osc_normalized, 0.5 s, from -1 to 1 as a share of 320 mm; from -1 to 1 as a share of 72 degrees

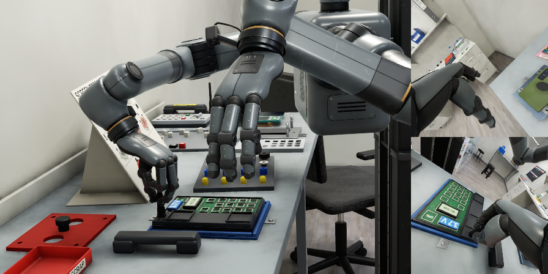R 437 207 71, 0 0 -100, -91 41 0, 7, tips 17 32 124, 24 57 125, 6 55 125, -13 40 67. L 283 597 248, -2 2 -100, -39 -92 -1, 96, tips 17 13 122, 29 -106 123, 6 -107 125, -18 -107 121. Base. Camera 297 1381 460, 4 -97 -23, -100 -2 -6

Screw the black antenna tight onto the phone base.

[0.000, 0.001, -0.003, -0.004, 0.000, -0.129, 1.00, 0.003, 0.044, -0.016, -0.003, -0.022, -0.010, 0.000, -0.022, -0.009, 0.001, 0.000, -0.014, 0.000, 0.000, 0.000, 0.000, 0.000, 0.000, -1.00, 0.000, 0.000, 0.000, 0.000, 0.000, 0.000, 0.000, 0.000, 0.000, 0.000, 0.000, 0.000, 0.000, 0.000, 0.000]
